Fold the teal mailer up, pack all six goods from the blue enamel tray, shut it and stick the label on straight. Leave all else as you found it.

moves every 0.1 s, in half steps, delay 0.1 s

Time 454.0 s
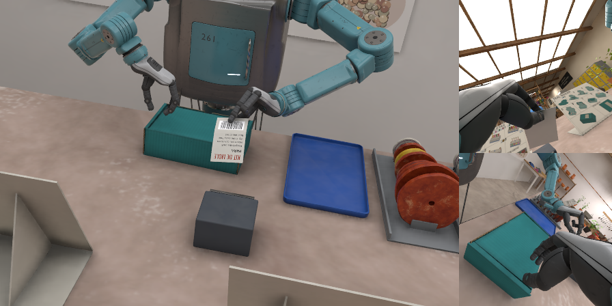C530 R471654571502600499598498479030t515524624i521569626m504569625e413638627 L516641538437544436513587547000t515459623i517448625m506455563e611609601

L462504599506498514500e488528497
L462504599506498514500e481534495
L463502600506498514500e473538492
L463502602507500512500e465544492
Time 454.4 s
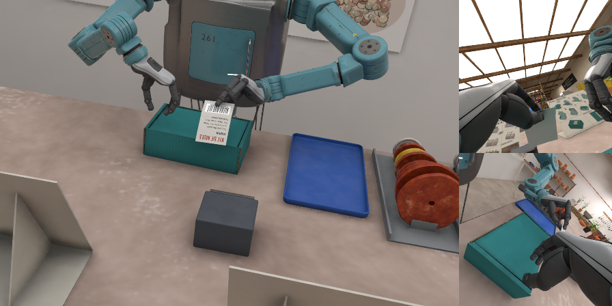C530 R471654571502600499598498479030t515524624i521569626m504569625e413638627 L508641560433541438503585552000t515459623i517448625m506455563e609615600

L463504600507500512500e456552494
L466502592506498514500e449554496
L477502558
L492502521501500502500
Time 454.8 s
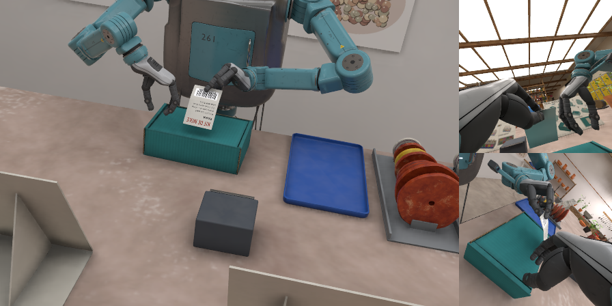C530 R471654571502600499598498479030t515524624i521569626m504569625e413638627 L500641580430537439495582557000t515459623i517448625m506455563e600625599

hold
L501500498
L499500498
L497510495499500498500
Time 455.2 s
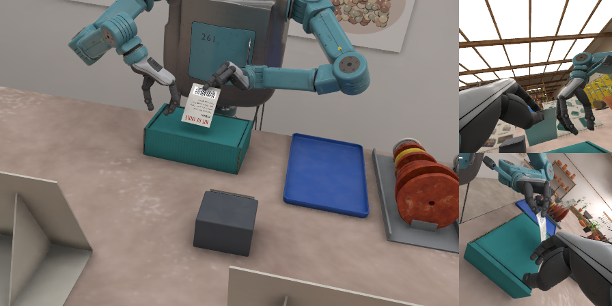C530 R471654571502600499598498479030t515524624i521569626m504569625e413638627 L500641581430538439495582557000t515459623i517448625m506455563e598627599

L498520493498500493500
L499526496
L500526500
L501524504
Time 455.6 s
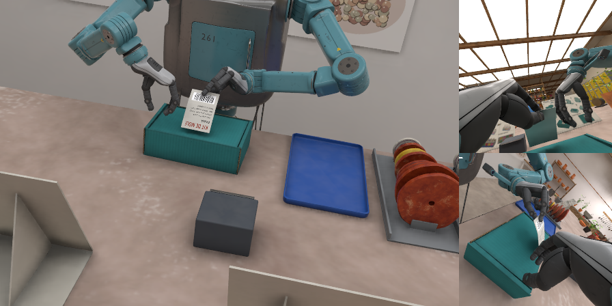C530 R471654571502600499598498479030t515524624i521569626m504569625e413638627 L500646580432539438497583556000t515459623i517448625m506455563e598628599

R504500499 L502522509
R523500494 L503522511
R545500488 L503522513
R561500482 L503522513
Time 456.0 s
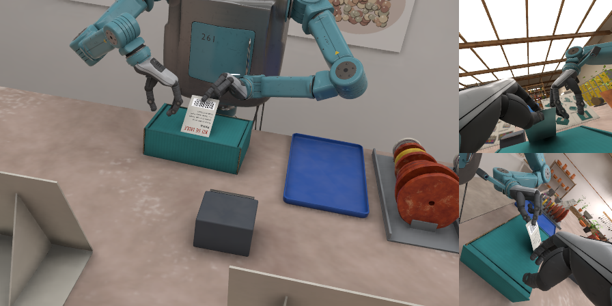C530 R474654570502600500598498479030t515524624i521569626m504569625e414638626 L500651582432539438497583556000t515459623i517448625m506455563e597631601

R566500479 L503522511e496510501
R570502480 L502522509
R568504482 L502524509
R558522487 L502524509
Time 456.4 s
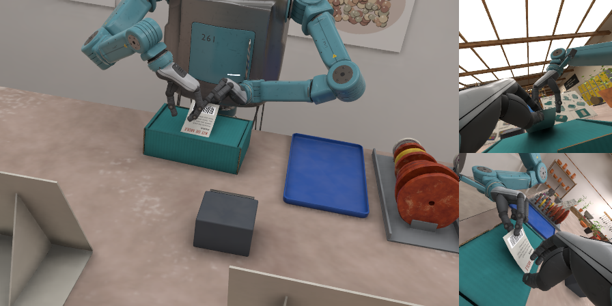C530 R490655565502600500598498479030t515524624i521569626m504569625e426637619 L501656584431539438497583556000t515459623i517448625m506455563e596635602

R545538494 L502522509
R523538498 L500514506
R506524500
R498518501
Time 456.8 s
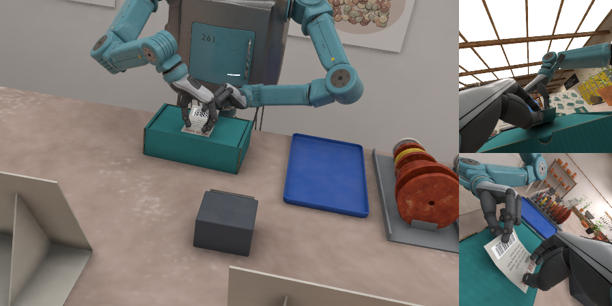C530 R496661565502600500598498479030t515524624i521569626m504569625e430639619 L501659585432539438497583556000t515459623i517448625m506455563e596637603

R498516501 L500500500
R498514501
hold
hold
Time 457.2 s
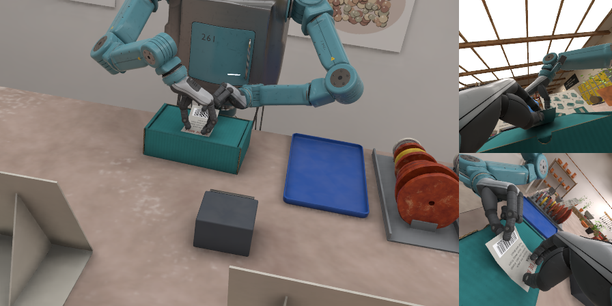C530 R496662565502600499598498479029t515525624i521569626m504569625e430640619 L501659586432539438497583556000t515459623i517448625m506455563e596637603

Rt500499501 L501498498t501495498i501506498
L501496496t499500500i500501500
L501496496t500501500i500499500
Rt500498501 L502496494t500502500i500498500
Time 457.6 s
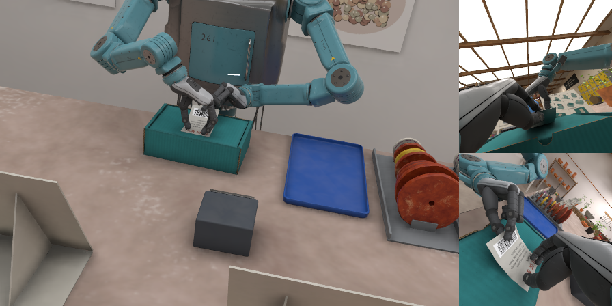C530 R496662565502600499598498479029t515525624i521569626m504569625e430640619 L501659585431539438497583556000t515460624i517448625m506455563e596637603

L500496494t500502500i500498500
L501496496t500503500i500497500
L502498507t500507500i499493500m500501504
L504500516t500509500i499493500
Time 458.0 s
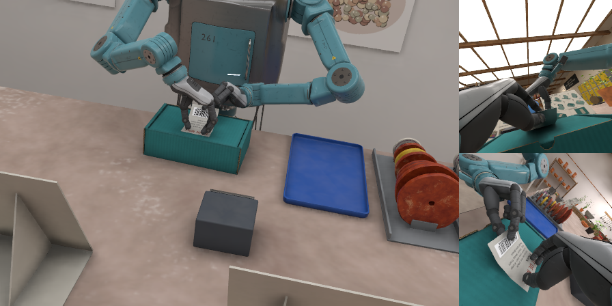C530 R496662565502600499598498479029t515525624i521569626m504569625e430640619 L501658585431539438497583556000t516463624i517445625m506455563e596636603

Rt500497501 L504500522t500507500i499494500m500501508
Rt499497501 L506500524t500503500m500500505e499504502
L506502523t500499501m500499504e498502501
Rt499497500 L507500519501502498500m500500502
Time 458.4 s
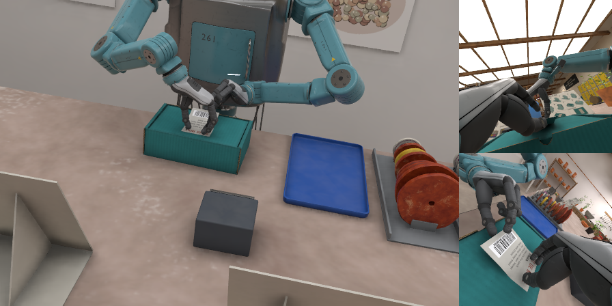C530 R496662565502600499598498479029t516525625i521569626m504569625e430640619 L502658590432539438497583556009t515471624i516438625m506456571e596637603

L525496507497508487500t500498500m500500502
Rt498496500 L543492494493516475500m500500502e573448506
R501510504 L550488485490520470500m500500502e597440523
R504508514 L551486481490522470500e602442543
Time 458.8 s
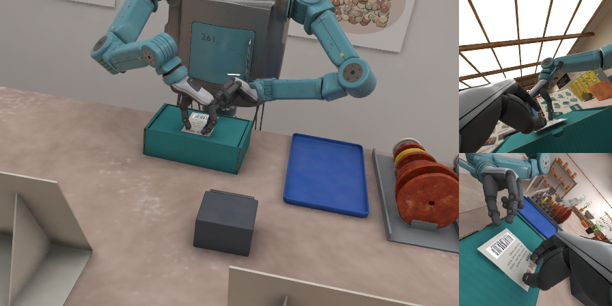C530 R496662565502600499598498479029t515525624i521569626m504569625e430640619 L509657591432546442512584553007t515469624i516438625m507456573e604632604

R507508533 L550484479492522471500e597440553
R509510548t502497501 L548484478492520471500t500504500i499496500e583436553
R508512540t504498501 L548482476490520470500t500510500i499490500
R504514522 L553482475491520473500t500514500i500485500
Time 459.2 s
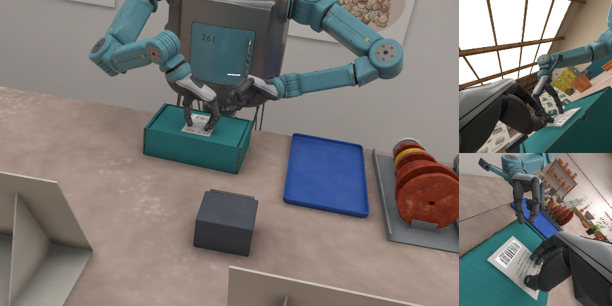C530 R498662571502600499598498479032t511522624i521569626m504569625e429642622 L519654587435557449538582543010t515471624i515436625m507456574e624619614

R501516511t506500501 L570482472497518482500t500517500i500483500
R500514508t508500501 L588482469500514494500t500518500i500483500
R501512511t509501501 L591484472503510497500t500517500i500484500
R501510513t510501501 L586486475503508497500
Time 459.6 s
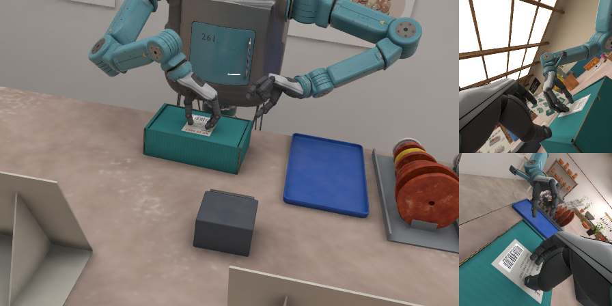C530 R498662573502600498598498479032t510522624i521569626m504569625e428643623 L536650581436562455551578535041t515491624i515415625m507456574e638608630

R503510528t510501501 L564490481503506497500
R511510551t508501500 L532498490
R511512555
R506514537
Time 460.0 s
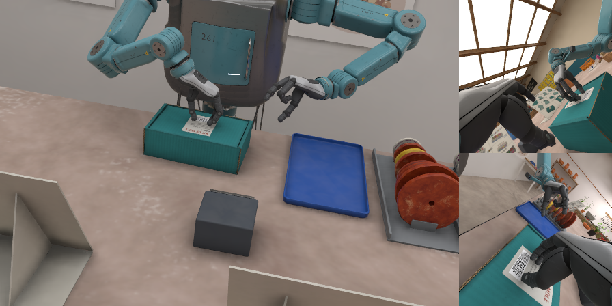C530 R500663580502600499598498479030t518524625i521569626m504569625e427645625 L547649578436564458554577535053t515500624i515407625m507456574e643605642

R503514518t503499500
R502514509t502499500
R500508506
R499496504t503499501
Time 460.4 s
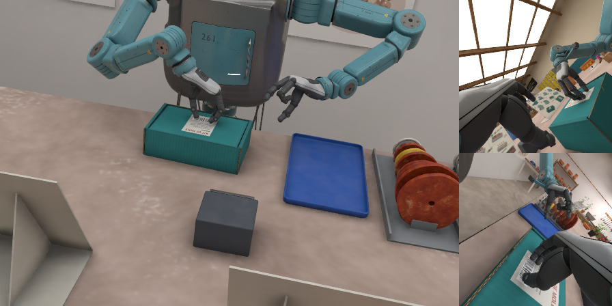C530 R500663583502600499598498479029t516525624i521569626m504569625e426646626 L547649578436564458554577535053t515500624i515407625m507456574e643604642

R493470504t503492501i500506500m500506500
R479432502t499486500i500511500m500512500 L500498500
R453424503t497484500i500516500m500516500
R423442507t497483500i500517500m500517500
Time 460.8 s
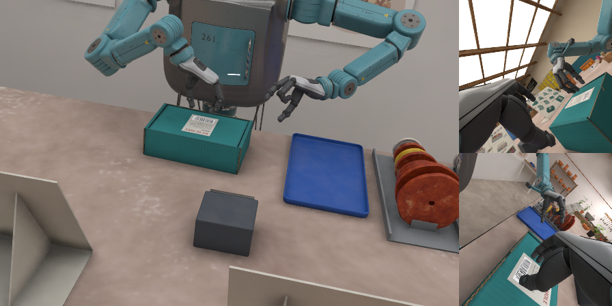C530 R497653584502600499598498479048t518515625i521578626m504578625e425644624 L547648578436564458554577535053t515500624i515407625m507456574e643605643

R402460510t497483500i500517500m500517500
R393468511t498483499i500515500m500517500
R393470511t500486498i500511499m500515500
R395468512t500492498i500508498
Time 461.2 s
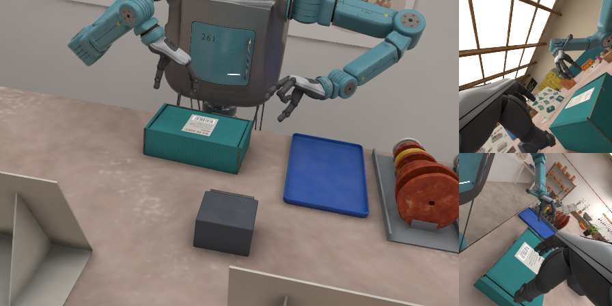C530 R476645586502600499598497479092t515493624i521600626m504600626e412639628 L546648578436564458554577535053t515500624i515407625m507456574e643604642

R419476508
R460490503
hold
hold
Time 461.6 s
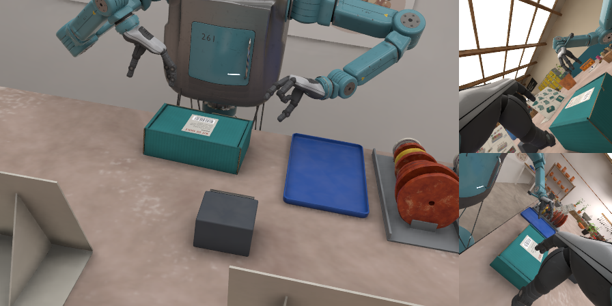C530 R462641587503600499598497479096t515488623i521603625m504606625e403635634 L547648578436564458554577535053t515500624i515407625m507456574e643604642

hold
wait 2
L499500502
hold
hold
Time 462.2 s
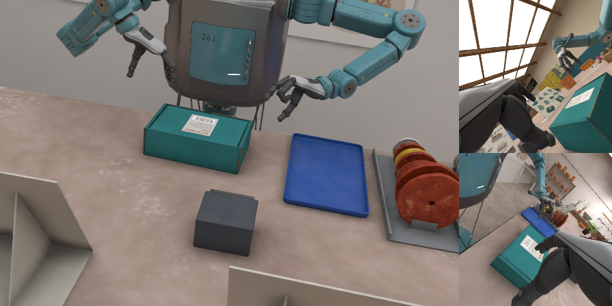C530 R463641587502600499598498479096t515488623i521603625m504606625e403635634 L546648578436564458554577535053t515500624i515407625m507456574e643604643

hold
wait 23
L516504511500508492500
L531510521502514484500
L539512525504514480500
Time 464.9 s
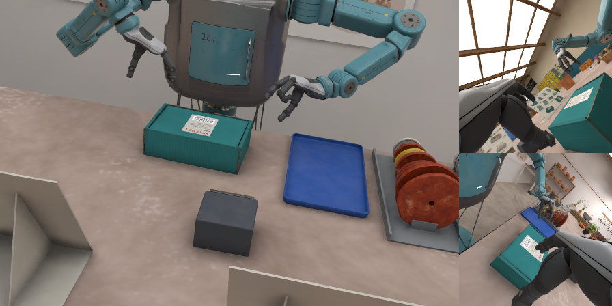C530 R463641587502600500598498479096t515488623i521604625m504606625e403635634 L548649579436565459556576533053t515500624i515407625m507456574e643604644

L540512526502514478500
L542514527502516478500
L546518530505518476500
L551518533504520472500
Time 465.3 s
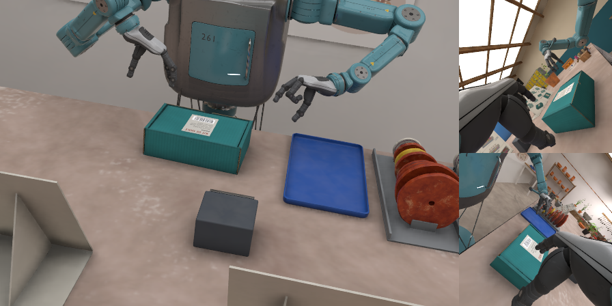C530 R463641587502600499598498479096t515488623i521604625m504606625e403635634 L557651585443575467570565527053t515500624i515407625m507456574e645603654

L554520536505522468500
L556520539505524468500
L558520539505524468500
L558520539505522468500
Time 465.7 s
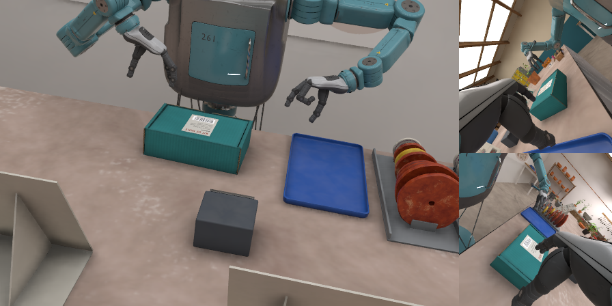C530 R463641587502600499598498479096t515488623i521604625m504606625e403635634 L568656593456587477586548517053t515500624i515407625m507456574e646599661

L556520539505522468500
L554522538504524470500
L552528538504524470500
L550534537503524468500
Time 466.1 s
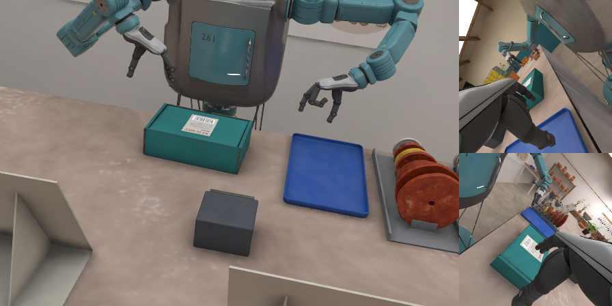C530 R463641587502600499598498479096t515488623i521604625m504606625e403635634 L581661602474596486596526502053t515500624i515407625m507456574e646596666

L546542536502522469500
L542554535503518474500
L536552529504514480500
L518530516503508488500
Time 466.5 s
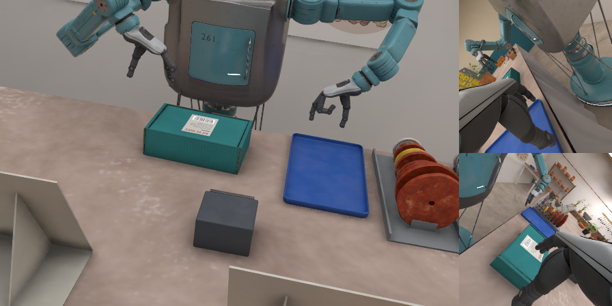C530 R463641587502600499598498479096t515488623i521604625m504606625e403635634 L592670610494599490599505487053t515500624i515407625m507456574e646594667

L505508505
hold
hold
hold
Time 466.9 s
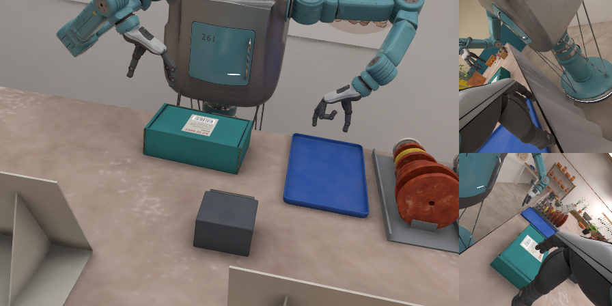C530 R463641587502600499598498479096t515488623i521604625m504606625e403635634 L595674612498600492599500484053t515500624i515407625m507456574e646594666

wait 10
L501504498
L498530491
L497552482
L495540474
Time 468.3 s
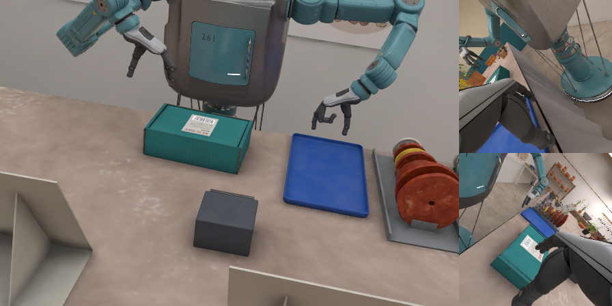C530 R463641587502600499598498479096t515488623i521604625m504606625e403635634 L594678611498600492599500484053t515500624i515407625m507456574e646595664

L492514462498500499500
L489500445494500500500
L486498425489500501500
L484500417487500503500
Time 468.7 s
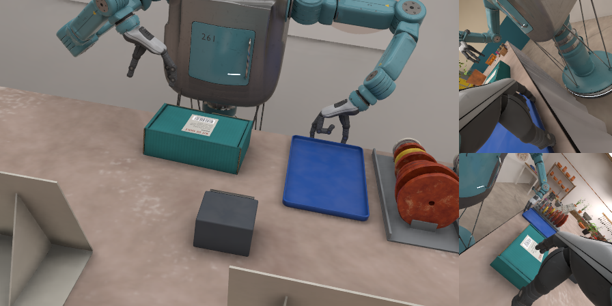C530 R463641587502600499598498479096t515488623i521604625m504606625e403635634 L593682601498599489599500484053t516500624i515407625m507456574e645599656

L482500416487500503500
L482500418485500502500
L482500416485500502500
L484500417487500503500i499499501
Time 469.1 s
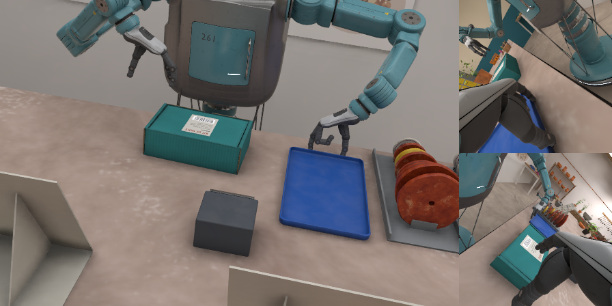C530 R463641587502600499598498479096t515488623i521604625m504606625e403635634 L589682583496598480599500483053t516500624i515407625m507456574e643605644

L484500417487500503500t498500500
L484500418487500501500
L484500418487500501500t499499500i500499500
L484500418485500502500t500494500i501505500m500500499e472516451
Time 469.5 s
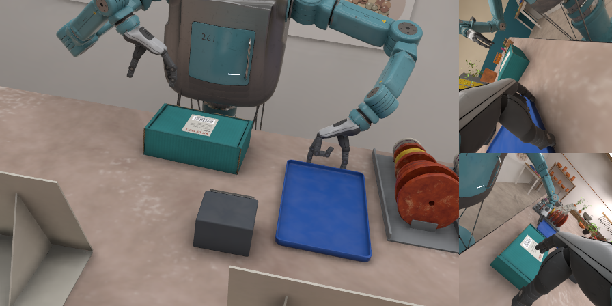C530 R463641587502600499598498479096t515488623i521604625m504606625e403635634 L586682565495596471599500483053t515499624i515406626m507456574e639610633

L482500418485498502500t500488501i501510501m500500497e469510448
L482500418487498503500t500487501i500512501e465514448
L484500417487500503500t500494500i500507500m500500497
L484502418485500500500t500502500i500501499m500500497
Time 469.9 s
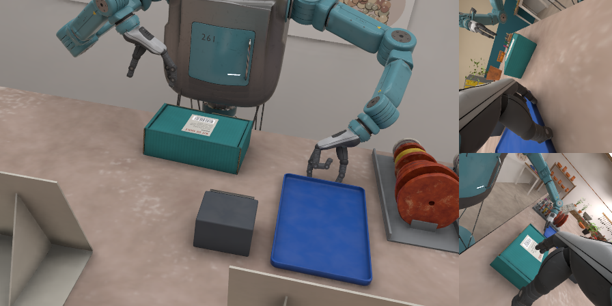C530 R463641587502600499598498479096t515488623i521604625m504606625e403635634 L582681546493592462599501483037t516488625i516416627m507456571e632613622

L483502420487500501500t499506500i499496499m500500497
L487500436491500502500t499507500i499494500m500500497
L492500456t499506500i500494500
L498500479i500496500m500500501
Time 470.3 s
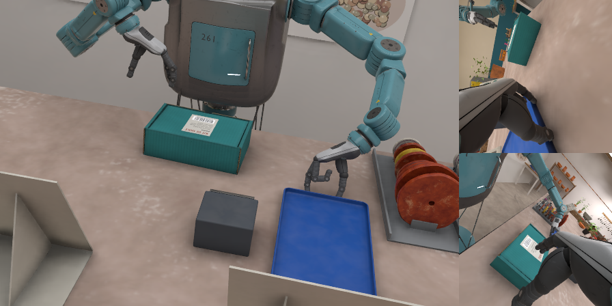C530 R463641587502600499598498479096t515488623i521604625m504606625e403635634 L579682531492589455599501483044t516493625i515413626m507456567e622617612

Lt499503499
Lt499502499i499498499m500500503
Lt499500500i499500500
hold
Lt499500500i500499500
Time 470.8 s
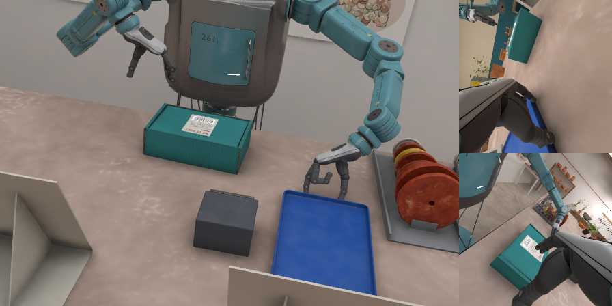C530 R463641587502600499598498479096t515488623i521604625m504606625e403635634 L579682529492589455599500483049t516497625i515410626m507456570e620618610

Lt500501500
L501486513504498499500t500502500i500498500
L503458542511494499500t500507500i500493500m500501502
L502434565515492498500t500512499i500488499m500501504
L499422570517492499500t500513498i500488498
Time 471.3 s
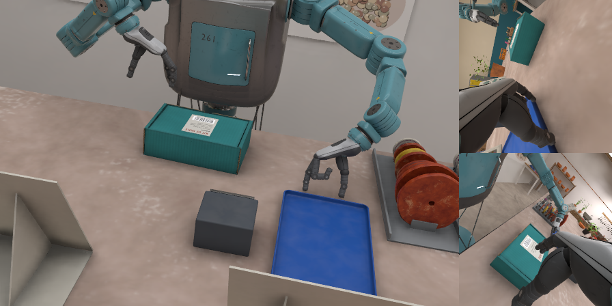C530 R463641587502600500598498479096t515488623i521604625m504606625e403635634 L579678533493591458599500485053t515500625i515406626m507456571e624615612

L494420567519492499500
L490418566519492499500
L488418565519494497500
L488418565519494497500
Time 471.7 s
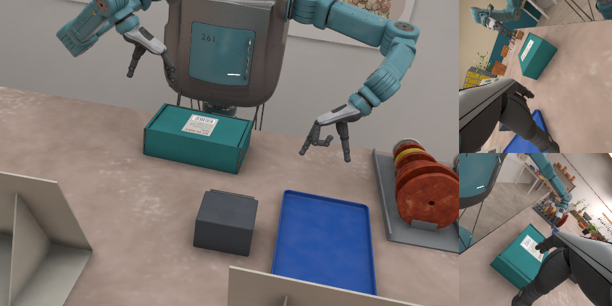C530 R463641587502600500598498479096t515488623i521604625m504606625e403635634 L578661548497595469600501492070t515512623i515396624m507457574e633606622

L492434552515494498500
L496466528508496500500
hold
hold
